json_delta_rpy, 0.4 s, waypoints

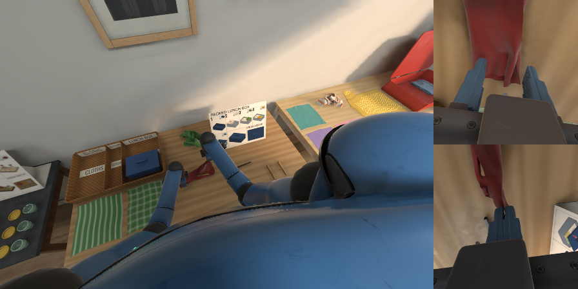R 478 -118 911, 0 0 -100, 100 -1 0, 2. L 438 78 796, 0 0 -100, -100 1 0, 50. Base. Camera 94 -24 1726, 49 -18 -85, -35 -94 0

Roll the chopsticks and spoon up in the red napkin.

{"right": {"position": {"x": 2.5, "y": 15.3, "z": 17.7}, "rotation": {"roll": 1.2, "pitch": -3.0, "yaw": -0.1}, "grip": 0.01}, "left": {"position": {"x": 0.4, "y": 15.6, "z": 8.9}, "rotation": {"roll": -3.6, "pitch": 0.0, "yaw": 0.0}, "grip": 0.61}, "base": {"forward": 0.0, "left": 0.1, "turn_left": 0.0}}
